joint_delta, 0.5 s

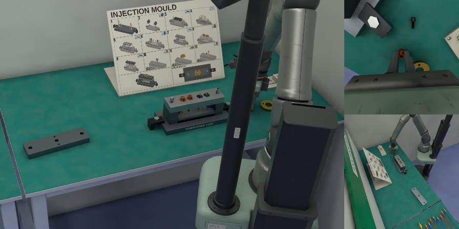R joints -3 27 8 123 -7 31 -63, 456 69 26, 0 -1 -100, 98 -19 0, 13. Torso joints 469. Base. Camera -1151 245 1173, 79 5 -61, 11 -99 7

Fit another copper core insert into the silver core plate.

R507399524478526622496487
